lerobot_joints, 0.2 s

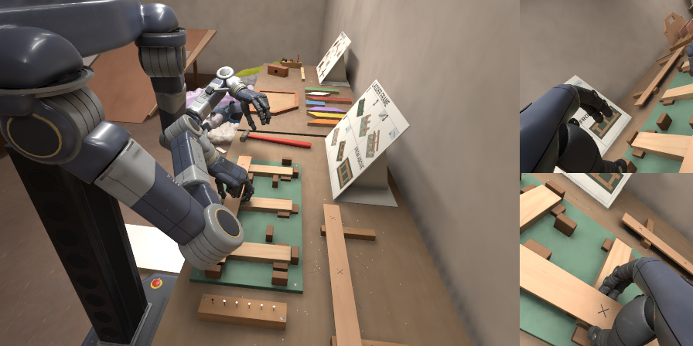R joints -8 45 -93 109 7 -109 104, 282 94 46, 1 8 -100, 100 0 1, 40, tips 15 18 124, 24 73 125, 7 73 125, -10 43 56, -22 42 51. L joints 99 20 -34 99 94 -112 -69, 324 364 152, 42 -43 -80, -56 57 -60, 57, tips 15 -11 124, 24 -83 126, 6 -83 126, -10 -40 66, -22 -39 59. Torso joints 552. Base. Camera 408 -583 573, -7 83 -55, 99 10 3
{"right_j1.pos": -7.6, "right_j2.pos": 44.5, "right_j3.pos": -93.1, "right_j4.pos": 108.5, "right_j5.pos": 7.0, "right_j6.pos": -109.2, "right_j7.pos": 104.0, "right_grip.pos": 42, "right_thumb_x.pos": 15.3, "right_thumb_y.pos": 18.2, "right_thumb_z.pos": 124.2, "right_index_x.pos": 23.5, "right_index_y.pos": 73.4, "right_index_z.pos": 125.5, "right_middle_x.pos": 6.6, "right_middle_y.pos": 73.3, "right_middle_z.pos": 124.8, "right_ring_x.pos": -9.9, "right_ring_y.pos": 43.1, "right_ring_z.pos": 55.8, "right_little_x.pos": -21.9, "right_little_y.pos": 42.1, "right_little_z.pos": 50.7, "left_j1.pos": 99.2, "left_j2.pos": 20.3, "left_j3.pos": -33.5, "left_j4.pos": 98.7, "left_j5.pos": 94.2, "left_j6.pos": -112.1, "left_j7.pos": -68.9, "left_grip.pos": 60, "left_thumb_x.pos": 15.0, "left_thumb_y.pos": -10.7, "left_thumb_z.pos": 124.3, "left_index_x.pos": 24.0, "left_index_y.pos": -82.9, "left_index_z.pos": 125.6, "left_middle_x.pos": 6.4, "left_middle_y.pos": -83.2, "left_middle_z.pos": 125.6, "left_ring_x.pos": -10.0, "left_ring_y.pos": -40.1, "left_ring_z.pos": 65.6, "left_little_x.pos": -21.8, "left_little_y.pos": -39.4, "left_little_z.pos": 59.3, "t1.pos": 551.5, "forward.pos": 0.0, "left.pos": 0.0, "turn_left.pos": 0.0}

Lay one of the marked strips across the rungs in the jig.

{"right_j1.pos": -7.5, "right_j2.pos": 44.4, "right_j3.pos": -93.1, "right_j4.pos": 108.5, "right_j5.pos": 7.0, "right_j6.pos": -109.0, "right_j7.pos": 104.0, "right_grip.pos": 28, "right_thumb_x.pos": 14.3, "right_thumb_y.pos": 18.2, "right_thumb_z.pos": 124.2, "right_index_x.pos": 23.5, "right_index_y.pos": 72.4, "right_index_z.pos": 125.5, "right_middle_x.pos": 6.6, "right_middle_y.pos": 72.3, "right_middle_z.pos": 124.8, "right_ring_x.pos": -10.0, "right_ring_y.pos": 43.3, "right_ring_z.pos": 55.8, "right_little_x.pos": -21.5, "right_little_y.pos": 42.1, "right_little_z.pos": 50.6, "left_j1.pos": 99.2, "left_j2.pos": 20.3, "left_j3.pos": -33.5, "left_j4.pos": 98.6, "left_j5.pos": 94.2, "left_j6.pos": -112.1, "left_j7.pos": -68.9, "left_grip.pos": 60, "left_thumb_x.pos": 14.9, "left_thumb_y.pos": -10.8, "left_thumb_z.pos": 124.3, "left_index_x.pos": 23.9, "left_index_y.pos": -83.4, "left_index_z.pos": 125.5, "left_middle_x.pos": 6.4, "left_middle_y.pos": -83.3, "left_middle_z.pos": 125.6, "left_ring_x.pos": -10.1, "left_ring_y.pos": -40.2, "left_ring_z.pos": 65.8, "left_little_x.pos": -21.0, "left_little_y.pos": -38.9, "left_little_z.pos": 59.5, "t1.pos": 551.5, "forward.pos": 0.0, "left.pos": 0.0, "turn_left.pos": 0.0}
